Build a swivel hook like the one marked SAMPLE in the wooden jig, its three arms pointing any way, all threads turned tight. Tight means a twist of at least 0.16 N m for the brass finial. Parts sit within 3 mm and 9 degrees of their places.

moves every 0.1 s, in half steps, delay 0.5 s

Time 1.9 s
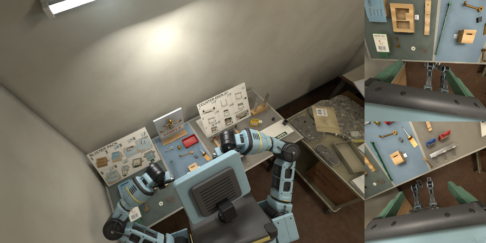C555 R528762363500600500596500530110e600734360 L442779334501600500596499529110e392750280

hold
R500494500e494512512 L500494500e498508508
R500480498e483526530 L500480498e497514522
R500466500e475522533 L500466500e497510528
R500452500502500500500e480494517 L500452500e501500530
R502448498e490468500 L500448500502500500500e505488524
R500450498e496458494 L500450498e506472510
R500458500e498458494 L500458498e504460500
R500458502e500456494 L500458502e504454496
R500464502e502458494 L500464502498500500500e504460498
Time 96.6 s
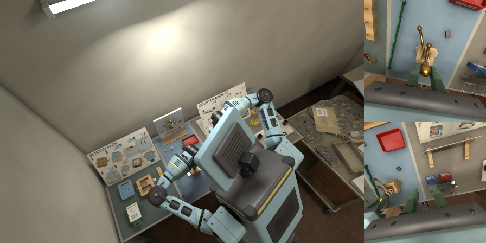C555 R524788412500600499588500547034e592738449 L485814376500600500588499547026e437762314

L500500500500544500500
L500502500498570500500
L500502500498578500500
L500502500498580500500
L500502500498582500500
L500502500498580500500
L500502500500582500500
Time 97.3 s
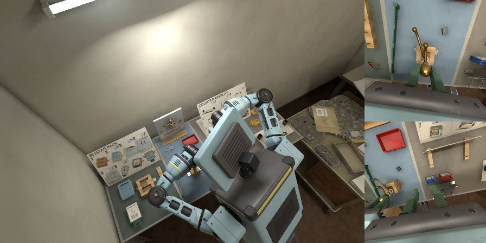C555 R524788412500600499588500547034e592738449 L485814376501600500599499513026e437762314

L500502500500582502500
L500502500498582502500
L500502500498582502500
L500502500498580500500
L500502500500580500500
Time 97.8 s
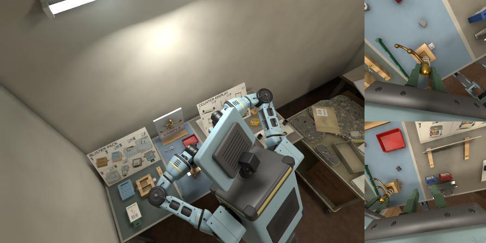C555 R524788412500600499588500547034e592738449 L485814376501600500585499447026e437764314

L500502500500582500500
L500502500498580502500
L500502500498580502500
L500502500498582502500
L500502498498582500500
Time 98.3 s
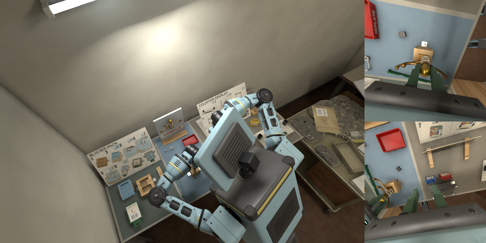C555 R524788412500600499588500547034e592738449 L485814376501600501526500403026e437765314

L500502498498582500500
L500502498498582500500
L500502498498580502500
L500502500498582502500
L500502500498582500500
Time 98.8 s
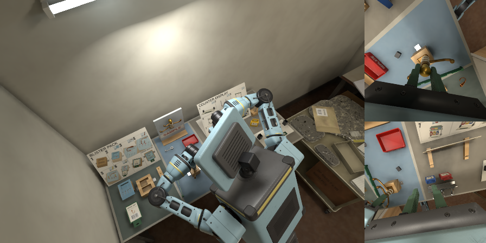C555 R524788412500600499588500547034e592738449 L485814376500600500452501412026e438765314

L498502500498582500500
L498502498500580500500
L498502498500582502500
L500502500500580502500
L500502500498568502500
